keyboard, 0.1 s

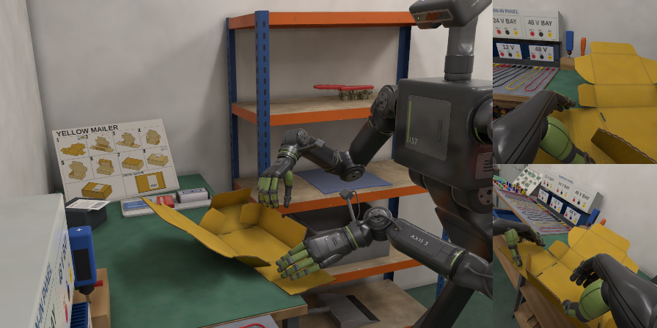R 87 447 1186, 0 94 -35, -67 -25 -69, 35, tips 15 22 125, 21 72 126, 4 72 125, -12 73 122, -28 74 109. L 110 525 985, -57 71 41, 73 22 64, 96, tips 15 10 123, 21 -100 126, 4 -104 125, -13 -105 122, -28 -103 103. Base. Camera 556, -1 27 96, 100 3 0

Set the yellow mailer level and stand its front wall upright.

R> d7 f1 w3 k1 e4 x1
